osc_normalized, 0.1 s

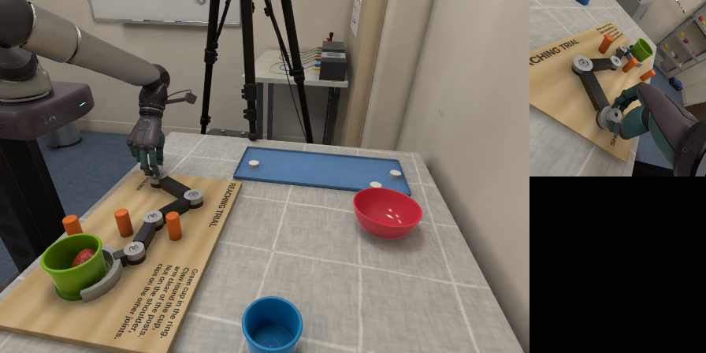R 436 -44 67, -1 0 -100, 9 -100 0, 23, tips 16 27 125, 23 65 125, 6 64 125, -10 43 56, -22 42 51. Base. Camera 844 -728 498, -14 84 -52, 98 17 1

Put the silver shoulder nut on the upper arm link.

[0.000, 0.000, 0.000, 0.000, 0.000, 0.000, 0.44, 0.000, -0.015, 0.000, 0.000, 0.013, 0.000, 0.000, 0.013, 0.000, 0.000, 0.000, 0.000, 0.000, 0.000, 0.000, 0.000, 0.000, 0.000]
